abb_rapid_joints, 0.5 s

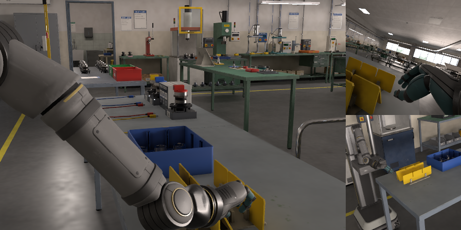R joints 21 30 9 111 118 44 -115, 596 34 98, 38 57 -73, 88 0 47, 15, tips 13 25 105, 18 53 106, 4 53 106. Torso joints 516. Base. Camera 317 -545 416, 26 94 -21, 96 -27 -1
MoveAbsJ [21.0,30.4,9.5,110.5,118.4,43.6,-115.3], vmax, fine, tool0;
g_MoveTo 15.1;
Set_thumb [12.7,25.3,104.8];
Set_index [17.7,53.1,105.6];
Set_middle [3.5,52.9,105.5];
Set_torso [516.4];
Set_base [0.0,0.0,0.0];

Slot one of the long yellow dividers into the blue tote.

MoveAbsJ [19.4,36.1,9.6,109.9,124.3,46.2,-122.8], vmax, fine, tool0;
g_MoveTo 14.5;
Set_thumb [12.6,25.8,104.3];
Set_index [17.7,52.7,105.8];
Set_middle [3.5,52.8,105.5];
